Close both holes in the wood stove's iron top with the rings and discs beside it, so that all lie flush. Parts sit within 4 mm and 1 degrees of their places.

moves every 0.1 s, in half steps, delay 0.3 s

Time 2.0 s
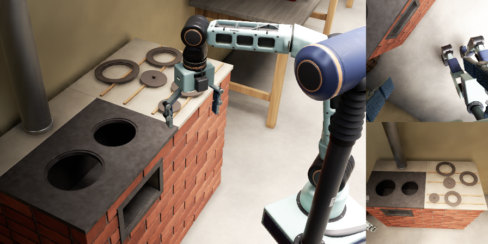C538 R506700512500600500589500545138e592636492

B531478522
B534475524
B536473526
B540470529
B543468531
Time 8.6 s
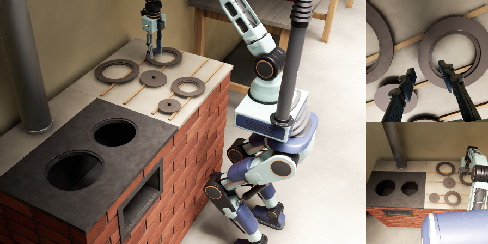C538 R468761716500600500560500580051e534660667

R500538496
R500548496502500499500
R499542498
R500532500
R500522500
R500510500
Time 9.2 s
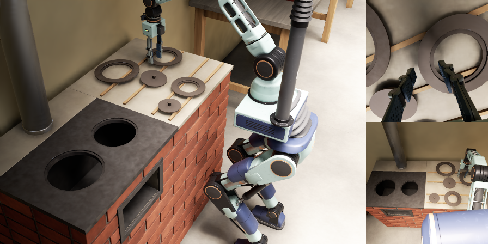C538 R468769715500600500560499580051e531662667

hold
hold
R500500500500500500460
R500500500500500500460
R500500500500500500460
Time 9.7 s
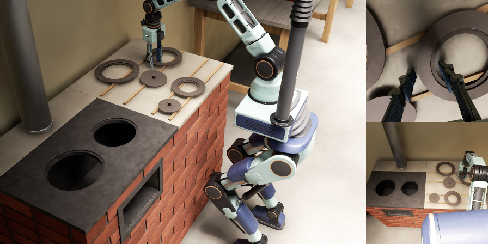C538 R467773715500600501560499580051e531663668

R500498500500500500462
hold
hold
hold
hold
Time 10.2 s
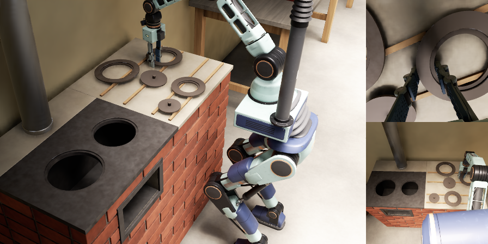C538 R468773715500600501560499580034e531663668

R500492500493500504500
R501482502487500509500
R503472505481502515500
R504462507476502519500
R507456510474502523500
R509456513472502524500
R510456520472504524500
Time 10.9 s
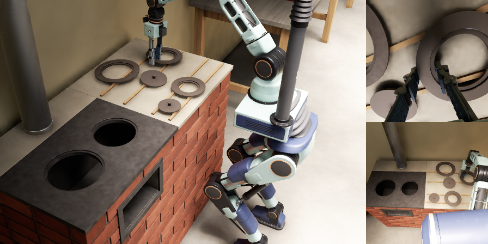C538 R468768716492599487559515579034e536662674

R510458524471504522500
R513458525473506521500
R514458527474506523500
R515460528474508523500
R517462532472508524500
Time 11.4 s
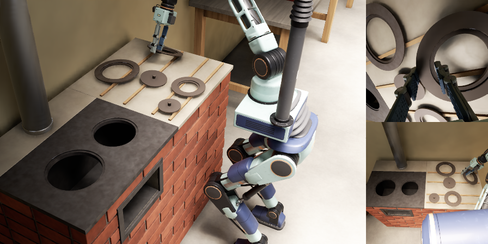C538 R471756721470588462555548568034e547665686

R519464533474508523500
R522466534474508525500
R525470535474508525500
R526472534474508525500
R529476534474508525500
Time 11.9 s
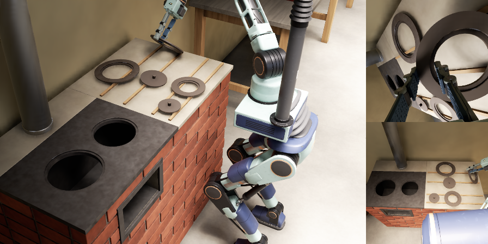C538 R475747729449566445545575549034e558672699

R532478535474508525500
R534482534474506525500
R534480532476504524500
R526464520481500519500
R513444500487498514500
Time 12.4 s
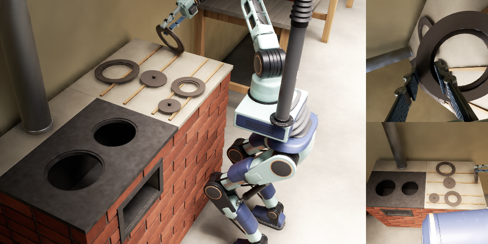C538 R483740739433536436526593525034e568685710

R491434457495492507500
R477438422499488503500
R468454404500484500500
R469470401500484500500
R465480399500486500500
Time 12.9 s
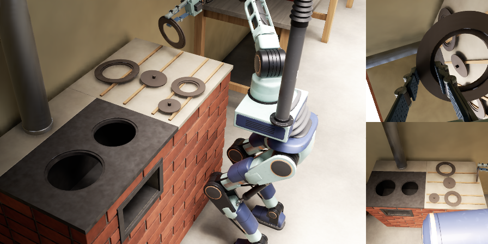C538 R484728733432521430515598515034e571683709

R466482396500486500500
R467486398500486500500
R467490398500488500500
R466490396500490500500
R466492396502490499500
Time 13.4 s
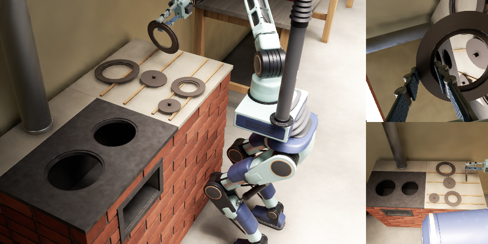C538 R475723706442521421513598517034e567670700

R467496398502490499500
R467498398500490500500
R467498398500490500500
R466498400502492499500
R465498399500492500500
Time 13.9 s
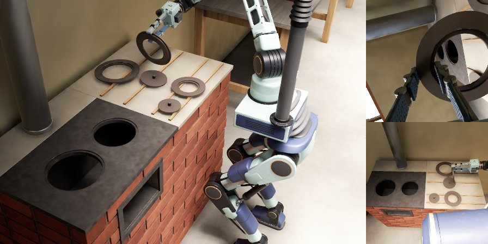C538 R465722677449521417511598518034e563662691

R468502399499492498500
R467504398499492498500
R467504398502494499500
R466504400500494500500
R466506400500494500500
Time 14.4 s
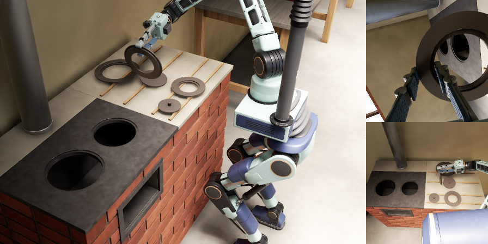C538 R456723649456521413510598519034e555659685

R465510401
R467510402502498499500
R471510409
R473508422
R480506445500500500500
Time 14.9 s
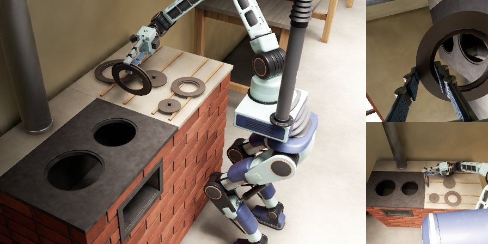C538 R447726622460522411509598520034e546659679

R487504462
R493500483
hold
hold
hold
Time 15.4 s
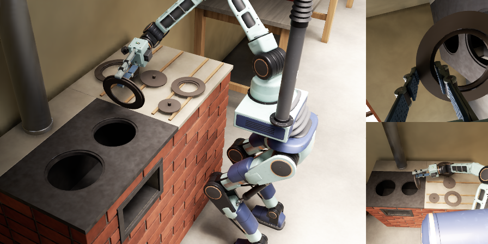C538 R441729607460522411509598520034e540661676

hold
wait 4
R504518503498502501500
R505538504499504503500
R505544504
R502536499502500499500
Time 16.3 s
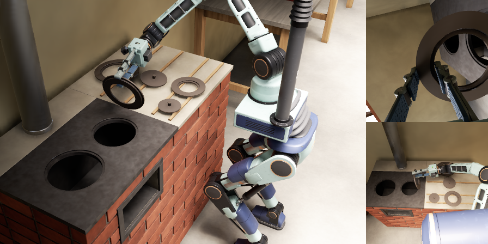C538 R441729608460522411509598520034e540662677

R496526488509500495500
R491516478516500492500
R488510468524500490500
R485512463529500487500
R484516461531500486500
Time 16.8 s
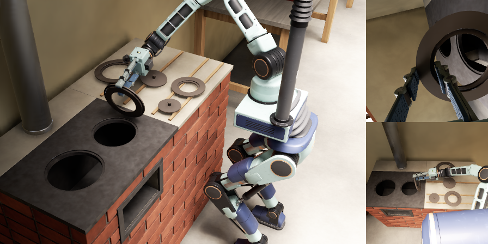C538 R441740607458525413511597523034e537664677

R482518460532500488500
R483520464530502489500
R482522466529502487500
R484526465529500487500
R484528465529500487500
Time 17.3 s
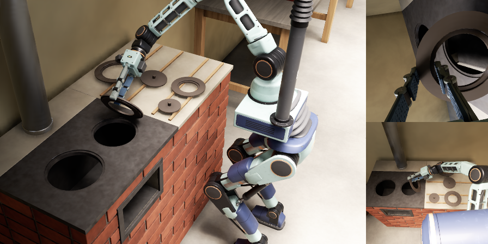C538 R437744596464554424522584550034e533656658

R485530467530500489500
R484532470530500489500
R485534472529500487500
R486534473529500487500
R490534476528500488500
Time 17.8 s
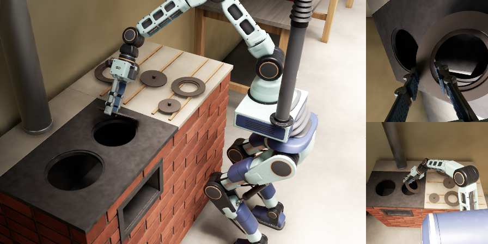C538 R432753587473579445533561572034e527656637

R493532481527500491500
R495526487520500492500
R495518491513500495500
hold
hold
